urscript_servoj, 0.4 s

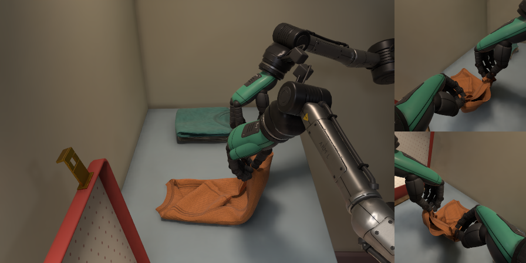R joints -2 43 1 132 48 -78 27, 403 -214 148, -9 26 -96, 99 12 -6, 0, tips 17 43 122, 21 58 126, 3 56 125, -13 50 122, -27 52 109. L joints 60 21 -73 109 39 -73 65, 413 -110 146, -16 -23 -96, -93 37 6, 0, tips 16 -46 121, 22 -58 126, 3 -53 124, -12 -51 122, -27 -53 110. Torso joints 292. Base. Camera 499 539 630, 3 -85 -53, -100 0 -5
servoj([-0.0279, 0.7482, 0.0257, 2.2974, 0.8399, -1.3635, 0.4784]) # right
rq_move(255) # right
set_thumb([0.017, 0.043, 0.122]) # right
set_index([0.021, 0.058, 0.126]) # right
set_middle([0.003, 0.056, 0.125]) # right
set_ring([-0.013, 0.050, 0.122]) # right
set_little([-0.027, 0.052, 0.109]) # right
servoj([1.0467, 0.3749, -1.2774, 1.9094, 0.6776, -1.2709, 1.1287]) # left
rq_move(255) # left
set_thumb([0.016, -0.046, 0.121]) # left
set_index([0.022, -0.058, 0.126]) # left
set_middle([0.003, -0.053, 0.124]) # left
set_ring([-0.012, -0.051, 0.122]) # left
set_little([-0.027, -0.053, 0.110]) # left
set_torso([0.292])
set_base([0.000, 0.000, 0.0000])

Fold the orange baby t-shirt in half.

servoj([0.1577, 0.7346, -0.0573, 2.1602, 0.8639, -1.4147, 0.4931]) # right
set_thumb([0.019, 0.069, 0.109]) # right
set_index([0.020, 0.039, 0.118]) # right
set_middle([0.004, 0.047, 0.121]) # right
set_little([-0.027, 0.051, 0.109]) # right
servoj([1.0894, 0.3214, -1.2396, 1.7678, 0.7487, -1.2577, 1.0841]) # left
rq_move(254) # left
set_thumb([0.019, -0.068, 0.109]) # left
set_index([0.020, -0.039, 0.118]) # left
set_middle([0.004, -0.047, 0.121]) # left
set_base([0.000, 0.000, -0.0001])
